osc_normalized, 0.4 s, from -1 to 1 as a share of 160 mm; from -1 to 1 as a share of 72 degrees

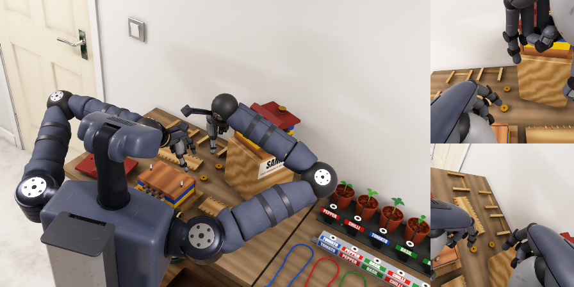R 440 -141 291, 0 0 -100, 94 34 0, 47, tips 15 4 124, 15 89 125, 7 44 74, -10 40 66, -22 39 59. L 422 -79 214, 3 -45 -89, -100 -4 -2, 48, tips 15 -4 124, 15 -91 125, 6 -43 77, -10 -40 66, -21 -39 59. Base. Camera -672 -394 1153, 78 17 -61, 26 -96 7

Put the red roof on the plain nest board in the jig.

[0.000, 0.000, 0.000, 0.000, 0.000, 0.000, 0.02, 0.000, 0.000, 0.000, 0.000, 0.000, 0.000, 0.000, 0.000, 0.000, 0.000, 0.000, 0.000, 0.000, 0.000, 0.000, 0.000, 0.000, 0.000, 0.000, 0.000, 0.000, -1.00, 0.000, 0.076, -0.012, 0.040, -0.065, -0.008, 0.007, -0.340, 0.252, 0.000, 0.000, 0.000, 0.000, 0.000, 0.000, 0.000, 0.000, 0.000]
